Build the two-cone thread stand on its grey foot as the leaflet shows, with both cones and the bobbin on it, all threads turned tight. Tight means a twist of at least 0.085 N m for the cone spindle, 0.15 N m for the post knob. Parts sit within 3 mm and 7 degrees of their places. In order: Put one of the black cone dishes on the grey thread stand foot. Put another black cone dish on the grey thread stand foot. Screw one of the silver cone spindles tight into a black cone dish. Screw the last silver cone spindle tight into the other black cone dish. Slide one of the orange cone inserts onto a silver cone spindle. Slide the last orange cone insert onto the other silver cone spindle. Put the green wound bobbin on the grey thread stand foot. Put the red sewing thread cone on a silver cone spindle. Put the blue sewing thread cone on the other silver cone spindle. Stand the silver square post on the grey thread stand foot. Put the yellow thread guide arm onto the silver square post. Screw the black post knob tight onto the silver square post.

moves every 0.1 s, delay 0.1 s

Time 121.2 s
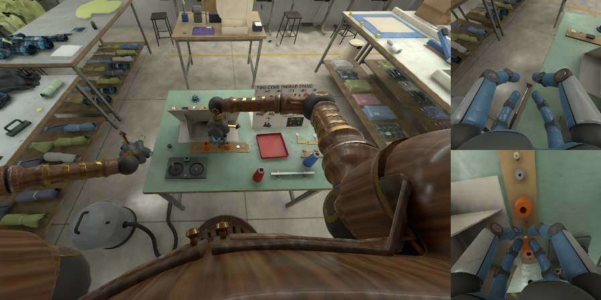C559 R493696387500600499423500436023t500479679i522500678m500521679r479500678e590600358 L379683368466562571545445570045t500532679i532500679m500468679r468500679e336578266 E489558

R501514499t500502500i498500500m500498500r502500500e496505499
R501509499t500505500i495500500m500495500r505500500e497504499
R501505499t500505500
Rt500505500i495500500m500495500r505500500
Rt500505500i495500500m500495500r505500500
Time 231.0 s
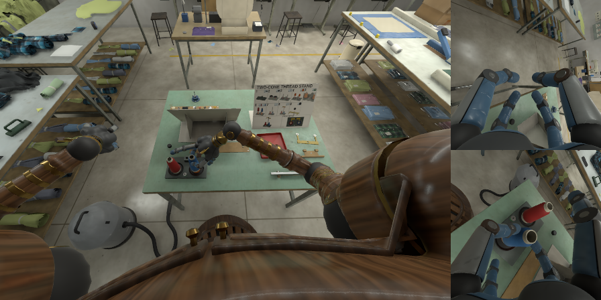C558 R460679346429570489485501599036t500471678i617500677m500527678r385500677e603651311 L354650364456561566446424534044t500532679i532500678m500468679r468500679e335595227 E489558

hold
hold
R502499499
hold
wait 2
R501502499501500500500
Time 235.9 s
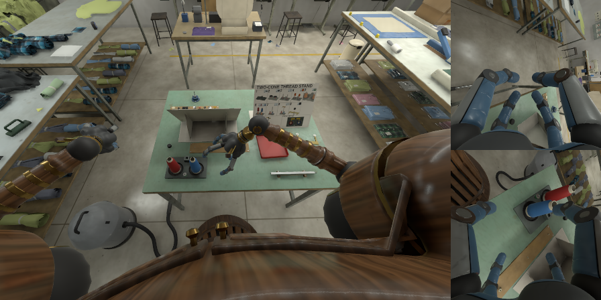C558 R500674347442581493474491596153t500411679i581500679m500584679r417500679e633634304 L354650364456561566446423534044t500532679i532500678m500468679r468500679e334595227 E489558

R551503500503495493500t500508500i488500500m500489500r512500500
R551504500503494493500t500509500i488500500m500489500r512500500
R551504500503494493500t500509500i488500500m500489500r512500500
R551504500503495492500t500509500i488500500m500488500r512500500e525473486
R550505500503495492500t500509500i488500500m500488500r512500500e524473485
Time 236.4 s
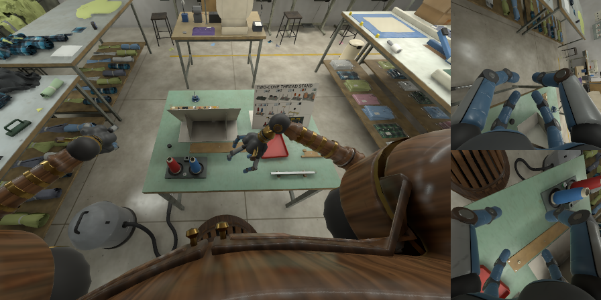C558 R525676348452588493464488593126t500423679i565500679m500569679r433500679e645624295 L354650364456561566446423534044t500532679i532500678m500468679r468500679e334595227 E489558

R550505500503495493500t500511500i488500500m500488500r512500500e521475483
R550505500503495493500t500512500i488500500m500487500r512500500
R550505499503494493500t500512500i488500500m500487500r513500500
R550506499503494493500t500512500i488500500m500487500r513500500
R549506500502495493500t500512500i489500500m500487500r513500500
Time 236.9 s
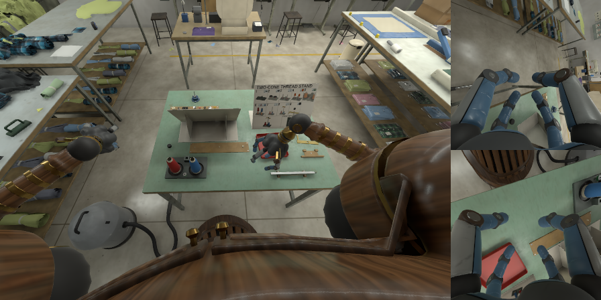C558 R556680348466594495452487587088t500442679i546500679m500549679r452500679e659609281 L354650364456561566446423534044t500532679i532500678m500468679r468500679e334596227 E489558

R549506500502495492500t500512500i495500500m500494500r506500500
R550506500503494492500t500512500i496500500m500493500r505500500
R549506499502494493500t500512500
R549507499502495493500t500502499i494500498m500492498r507500498e509479486
R549508500502495492500t500501500i499500500m500499500r501500500
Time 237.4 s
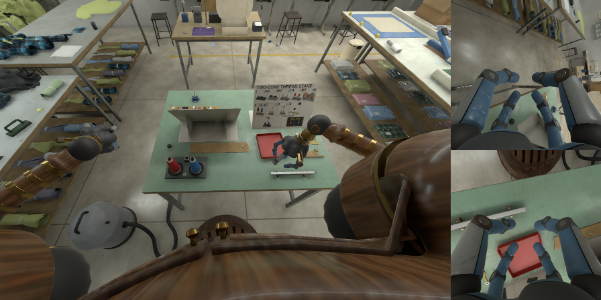C558 R584684348479598497442490581057t500460679i537500679m500537679r462500679e665597270 L354650364456561566446423534044t500532679i532500678m500468679r468500679e334596227 E489558

R549507500502494492500t500501499i499500499m500499499r502500499e508478490
R548507499502494492500t500507499i495500498m500495498r505500498e510465496
R545507499502495493500t500501500i501500500m500501500r499500500e507466501
R541506500501495493500t500500501i499500500m500499500r501500500e505477498
R535506499501496494500t500500501i504500502m500504501r496500501e504474504
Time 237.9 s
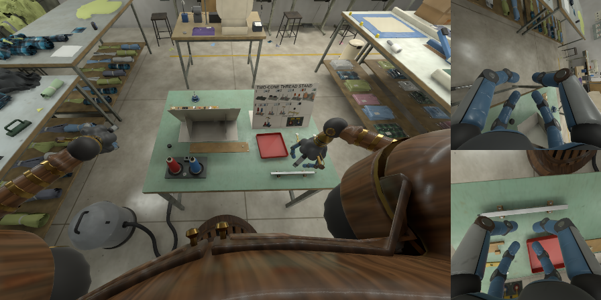C558 R611689349493600499432496573051t500463678i533500677m500534678r467500678e669583266 L353650364456561566446423534044t500532679i532500678m500468679r468500679e334596227 E489558

R528506498501497495500r497500501e504474505
R521505498501497496500e502487501
R514506497e500497500
R507505497500499499500e500500500
R502504497
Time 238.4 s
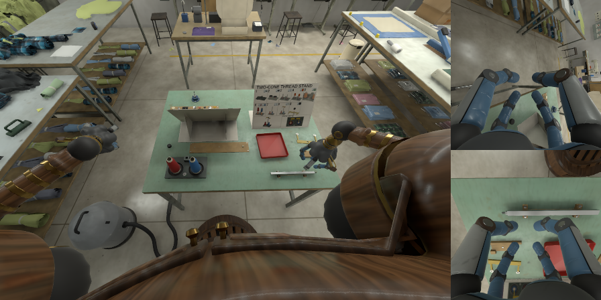C558 R624692348499600500428500570053t500463679i536500679m500537679r463500679e670576267 L353650364456561566446423534044t500532679i532500678m500468679r468500679e334596227 E489558

hold
R499501499
hold
hold
hold
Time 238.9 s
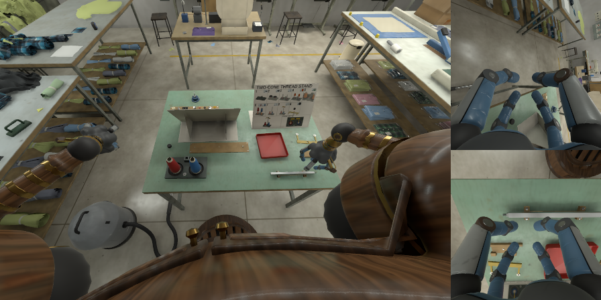C558 R624694348500600500428500569054t500463679i536500679m500537679r463500679e670576267 L353650364456561566446423534044t500532679i532500678m500468679r468500679e334596227 E489558

hold
hold
R499499499
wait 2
R500499499
hold
R500500498t500503500i497500500m500498500r503500500
R500504495t500505500i495500500m500495500r505500500
R499509490t500505500i495500500
R498515485501500499500t500501500i499500500m500498500r501500500e500504495
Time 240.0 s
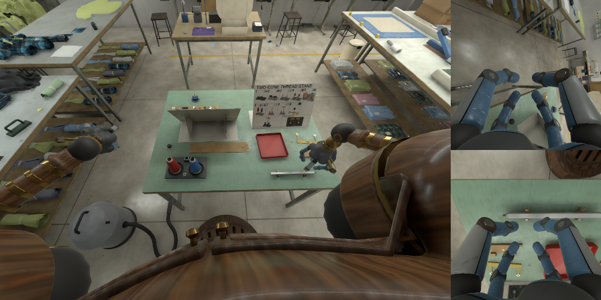C558 R624695346500600500428500569047t500467679i534500679m500534679r466500679e670578265 L353650364456561566446423534044t500532679i532500678m500468679r468500679e334596227 E489558

R498520482t500504499i493500498m500494498r506500498e501494502
R499521486t500501500i499500500m500498500r502500500e500498505
R500519493t500504499i494500498m500495498r505500498e499508502
R499517497t500499501i502500501m500501501r499500501e498513502
R500513499t500502501i498500501m500499501r501500501e498511503
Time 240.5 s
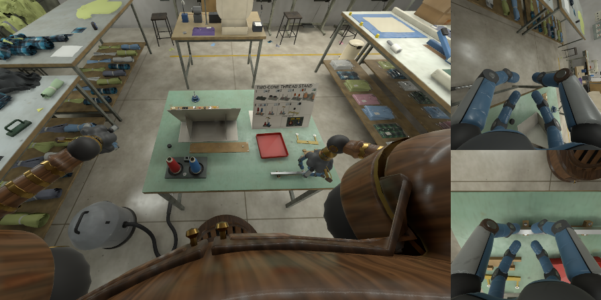C558 R623705340500600500428500569040t500470678i529500678m500530678r470500678e670578266 L353650364456561566446423534044t500532679i532500678m500468679r468500679e334596227 E489558

R500509499t500504500i497500501m500498501r502500501e499506503
R500505499t500505500i495500500m500496500r504500500
Rt500506500i494500500m500495500r505500500
Rt500505500i494500500m500495500r505500500
Rt500505500i495500500m500495500r505500500
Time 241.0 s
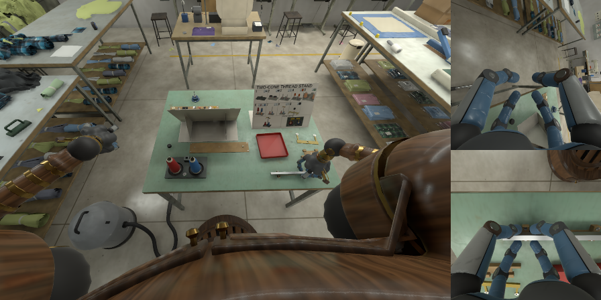C558 R623710340500600500428500569030t500476679i524500679m500526679r474500679e669581267 L353650364456561566446423534044t500532679i532500678m500468679r468500679e334595227 E489558

Rt500506500i494500500m500495500r505500500
Rt500503500i497500500m500495500r505500500
Rt500503498i495500497m500496498r504500498
Rt500508495i488501493m501489493r512499493
Rt500513492i481501489m501482489r519499489
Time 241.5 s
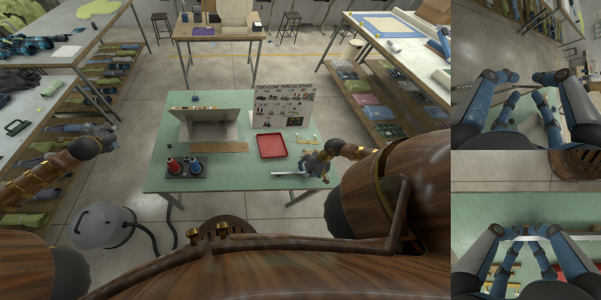C558 R623710340500600500428500569021t500480679i519499679m499521678r479501679e669581267 L353650364456561566446423534044t500532679i532500678m500468679r468500679e334595227 E489558

Rt500514492i480501488m501481489r519498488
Rm502482490r519498489
Rt500512493
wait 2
R500494499
R498489499500501501500
R489481500500506503500
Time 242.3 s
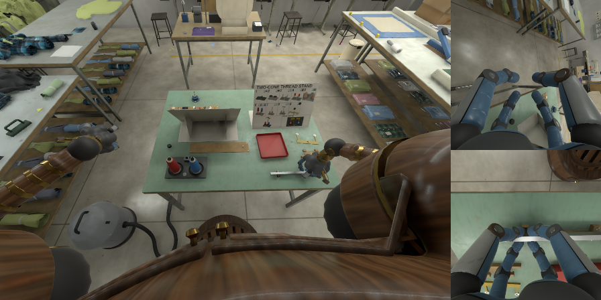C558 R623708340500600500428500570016t500483677i516497677m497518677r481503677e670580266 L353650364456561566446423534044t500532679i532500678m500468679r468500679e334595227 E489558

R478477502499511506500t500509495i489507494m507487493r514492493
R468475504499517509500t500508496i492509496m507490494r511490494e500500499
R460475504498522511500t500509495i490510494m507487493r513488493e500493508
R457476505497524512500t500510494i487510492m507485491r514488491e500496508
R456476505496523512500i487511492r514487491e499506503
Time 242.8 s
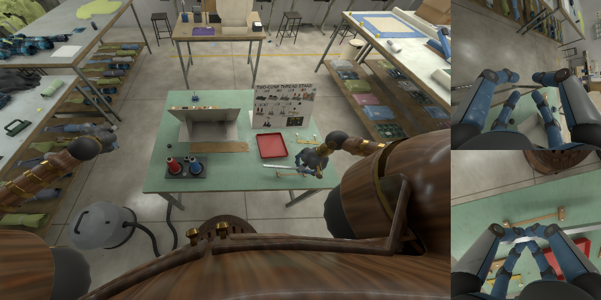C558 R607696342486599500453494588014t500483677i514495676m497518677r483505676e670578267 L353650364456561566446423534044t500532679i532500678m500468679r468500679e334596227 E489558

R455477505495523512500r514486491e498513502
R455478505494523512500i488512493m508485491r514485492
R455478505493522512500
R455478505492521513500i488514493r514485492
R455479505492521512500
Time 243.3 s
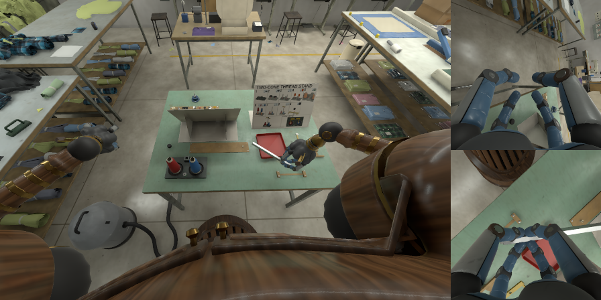C558 R584685345468595499493498600014t500483677i514496676m497518677r483505676e669585269 L353650364456561566446423534044t500532679i532500678m500468679r468500679e334596227 E489558

R455480505491521512500e494520509
R455480505490520512500t499510494m510485490e493520512
R454480505489520512500e492521513
R454481505489519512500e491522513
R455482504488519512500t499510494i487514492m511485491e489523514
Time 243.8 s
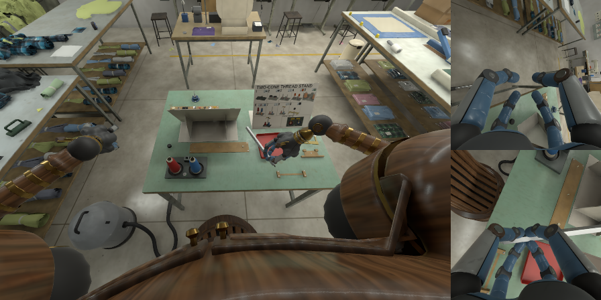C558 R557673348448585499532520593014t500483677i514496676m496518676r483505676e665596275 L354650364456561566446423534044t500532679i532500678m500468679r468500679e334595227 E489558

R455482505487518512500
R454482505486518512500t499511494m512485491
R454483505485517511500t499511494
R453484505485516511500t499511494m513484490
R453485505484516512500t499511494e481526518
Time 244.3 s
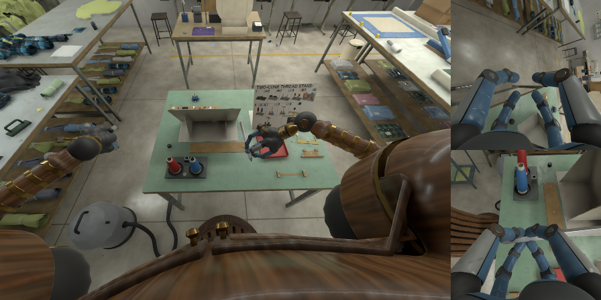C558 R531663352431572498553552567015t500483677i514497676m497518676r483505676e658608285 L354650364456561566446423534044t500532679i532500678m500468679r468500679e334595227 E489558

R454485505483516512500t499511494e480526517
R454486505482515512500t498511494m514484490e478527517
R453487505482514512500t498511494
R453487505481514512500t498511494
R453488505480513512500t498511494
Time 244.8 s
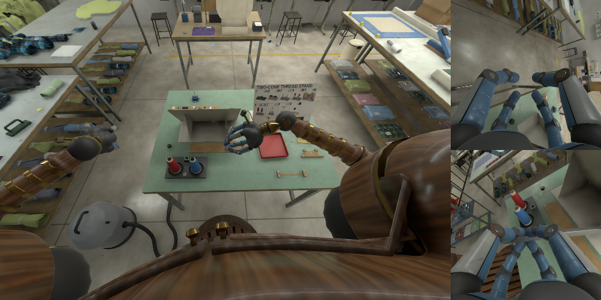C558 R501654355416554498552583522014t500483677i514497676m497518676r483505676e644626297 L354650364456561566446423534044t500532679i532500678m500468679r468500679e334595227 E489558

R452490505480512512500t498511494
R452491505479511512500t498511493e466529513
R452491505477510512500t498511493e464528512
R452493505477510512500t498511493e461529509
R453495505477509512500t498511494e460529506
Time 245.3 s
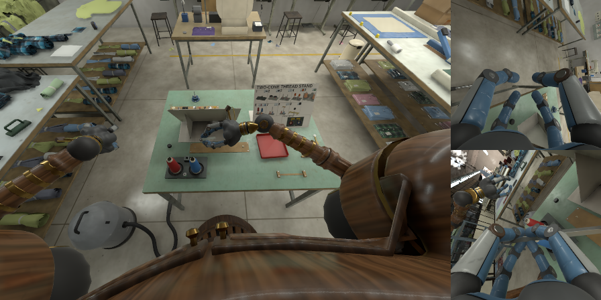C558 R473648359406533498532591473014t500484677i514497676m497518676r483505676e624641305 L354650364456561566446423534044t500532679i532500678m500468679r468500679e334595227 E489558

R455495505477507512500t498511494e459528503
R460497504479506511500t498511494e461524501
R466499504482505510500t498511493e466521499
R474501503486503508500t498511493e472517497
R482503502490502506500t498511493e478513496
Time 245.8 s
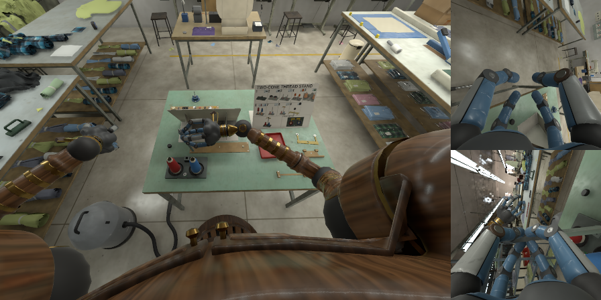C558 R450646361401513498511576436014t500484677i514496676m497518676r483505676e605653306 L354650364456561566446424534044t500532679i532500678m500468679r468500679e335595227 E489558

R490505501494502504500t498511493
R497506500t498511493
R500505499t498511494
R501503499500500500500t498511494
R501502499t498511494
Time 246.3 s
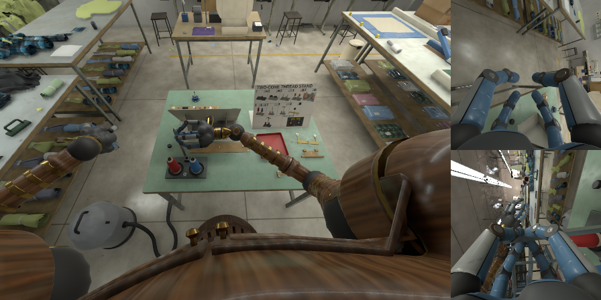C558 R445648362400508499506571430014t500484677i514496676m497518676r483505676e601656304 L354650364456561566446423534044t500532679i532500678m500468679r468500679e335595227 E489558

Rt498511493
Rt498511493
Rt497511493
Rt497511493
Rt497511493
Rt497511493
Rt497511493
Rt497511494
Rt497511494
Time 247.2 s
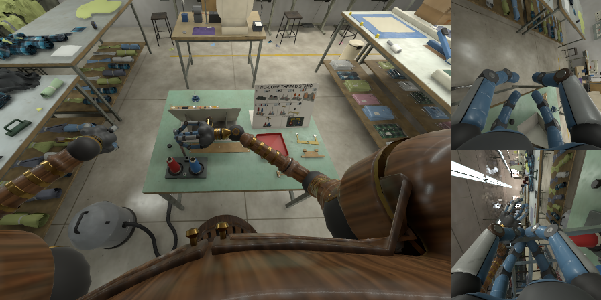C558 R445649362400508499506571429014t500483677i514496676m497518676r483505676e601657304 L354650364456561566446424534044t500532679i532500678m500468679r468500679e335595227 E489558

R502499499t497511494
R503499499t497511493
Rt497511493
Rt497511493
Rt497511493
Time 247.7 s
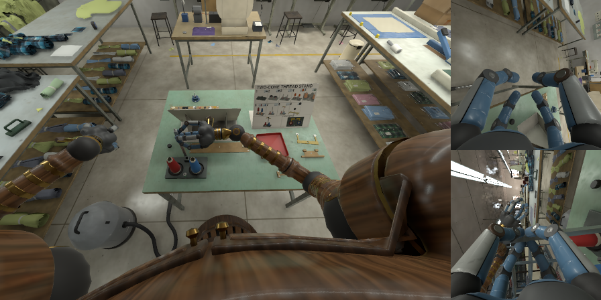C558 R446649362400508499506571429014t500483677i514496676m497518676r483505676e601657303 L354650364456561566446423534044t500532679i532500678m500468679r468500679e335595227 E489558

Rt497511493
R501499499499500500500t497511493
R501500499497500499500t497511494
R501501499496501499500t497511494
R501501499497501500500t497511494
R501500499498500500500t497511493
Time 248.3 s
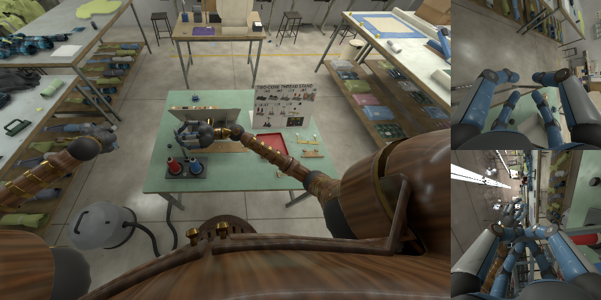C558 R446650362400509499507568427014t500483677i514496676m497518676r483505676e601656304 L354650364456561566446423534044t500532679i532500678m500468679r468500679e335595227 E489558

Rt497511493
Rt497511493
Rt497511493
Rt497511494
Rt497511494
Rt497511494
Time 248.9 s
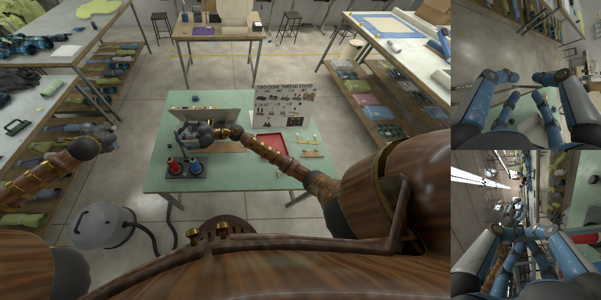C558 R445650362400509499507566425014t500483677i514496676m497518676r483505676e601656304 L354650364456561566446423534044t500532679i532500678m500468679r468500679e335595227 E489558

Rt497511493
Rt497511493
Rt497511493
R501500500499500499500t497511493
R501502501t497511494
R501503500t497511494
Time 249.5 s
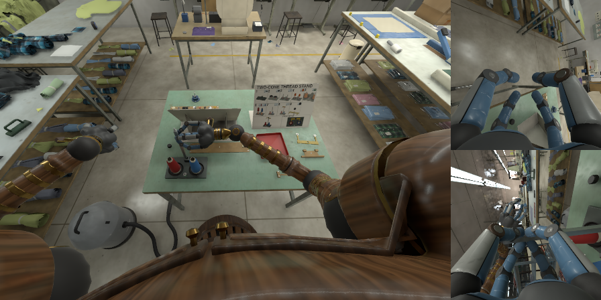C558 R445650362401510499508566425014t500483677i514496676m497518676r483505676e602655305 L354650364456561566446423534044t500532679i532500678m500468679r468500679e335595227 E489558

R501504499t497511494
R501504499500501500500t497511493
R501504499t497511493
R502504499500500500500t497511493
R502504499t497511493
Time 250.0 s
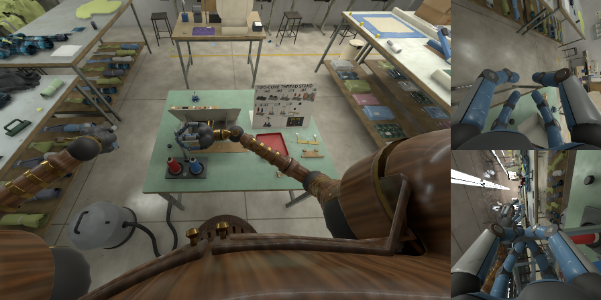C558 R445653363401511500507565425014t500483677i514496676m497518676r483505676e601656304 L354650364456561566446424534044t500532679i532500678m500468679r468500679e335595227 E489558

R501504499t497511493
R501504499t497511494
R501505499t497511494
R502505499t497511494
R502504499t497511493
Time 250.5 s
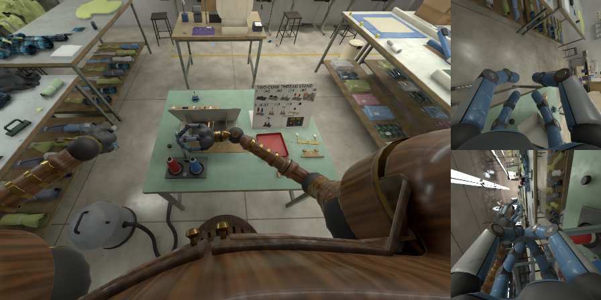C558 R445656363401511500507565425014t500483677i514496676m497518676r483505676e600658302 L354650364456561566446424534044t500532679i532500678m500468679r468500679e335595227 E489558

R501504499t497511493
R501504499t497511493
R501504499t497511493
R501504499t497511494
R501504499t497511494
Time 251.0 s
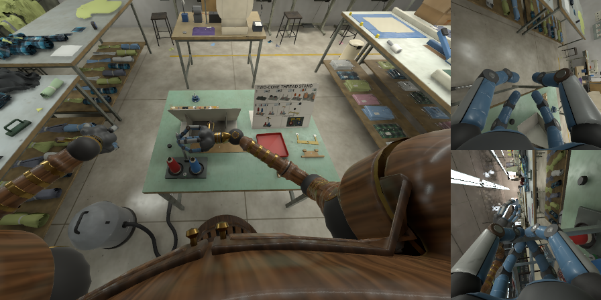C558 R445659363401511500507565425014t500483677i514496676m497518676r483505676e599659300 L354650364456561566446424534044t500532679i532500678m500468679r468500679e335595227 E489558

R501504499t497511494
R501504499t497511493
R501499499t497512493
Rt497512493m513485491
R502499500t497512493
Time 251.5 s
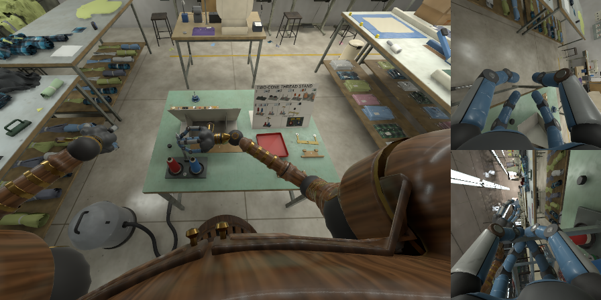C558 R445660363401511500507565425014t500483677i514496676m497517676r483504676e599659300 L354650364456561566446423534044t500532679i532500678m500468679r468500679e335596227 E489558

Rt497512493
Rt497512493
Rt497512493
Rt498508496i491509495m508489494r511491495
Rt499502499i497503499m503497499r503497499
R501499499499500500500t500499500i501500500m500501500r499500500
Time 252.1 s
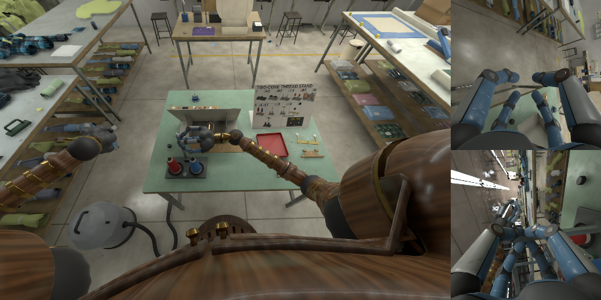C558 R445660363401511500507565425015t500483677i514496676m497518677r483505677e599659300 L354650364456561566446423534044t500532679i532500678m500468679r468500679e335595227 E489558

Rt500499500i501500500m500501500r499499500
Rt500498500i502501500m501502500r498499500
Rt500498500i503501500m501502500r498498500
Rt500493500i510502501m502507500r492497500
Rt500487500i517504501m503513501r486495501
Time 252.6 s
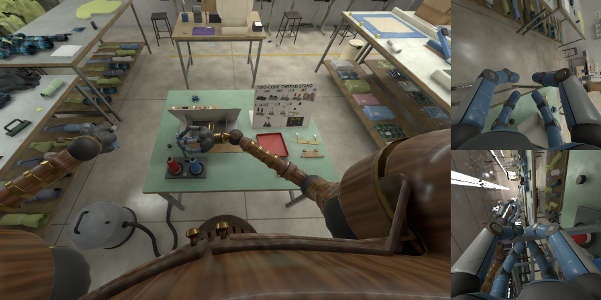C558 R445660363401511499507565424023t500479678i519495677m497521677r479504677e599659300 L354650364456561566446423534044t500532679i532500678m500468679r468500679e335595227 E489558

R503499499t500489501i515504502m503511502r486496502
R508499499501500500500i509503502r493497502
R516498500t500496501i505502501m501504501r497499501
R529497501500500498500t500492500i508501500m500508500r493500500
R540496502500500496500t500492500i508500500m500509500
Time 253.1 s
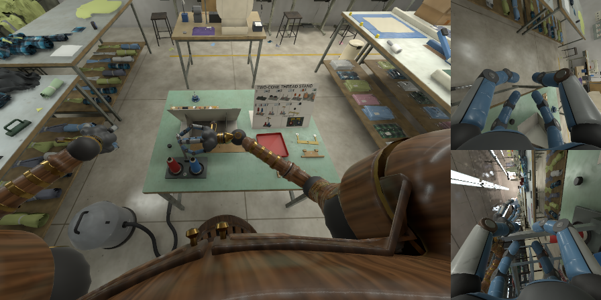C558 R453659363401512500508565424048t500465679i534500678m500534679r466500679e604658298 L354650364456561566446424534044t500532679i532500678m500468679r468500679e335595227 E489558

R546497504500499494500
R548498505500499492500e538476504
R550499507500499489500i501500500e540471507
R551501507500499488500e538469506
R552501508500499488500e536469504
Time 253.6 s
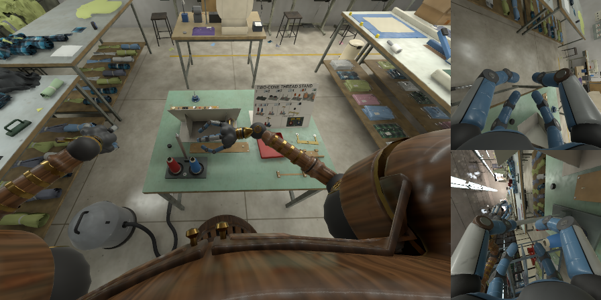C558 R479660366404529500519563425061t500460678i540500679m500541679r460501678e625645298 L354650364456561566446423534044t500532679i532500678m500468679r468500679e334596227 E489558

R552502508500499488500e533469503
R551502507500499488500e531470502
R551503508500500489500e528470501
R552504508500500489500
R551504508500499488500
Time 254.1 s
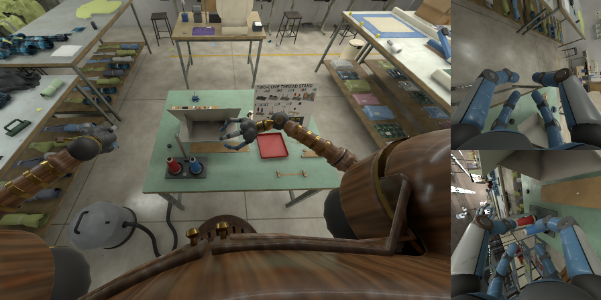C558 R508662371413549500532557424061t500460678i540500679m500541679r460501678e642628296 L354650364456561566446423534044t500532679i532500678m500468679r468500679e334595227 E489558

R551505508499499488500
R550506508499500489500
R550506508500500489500e518472498
R550506508500499489500
R550507508500499489500
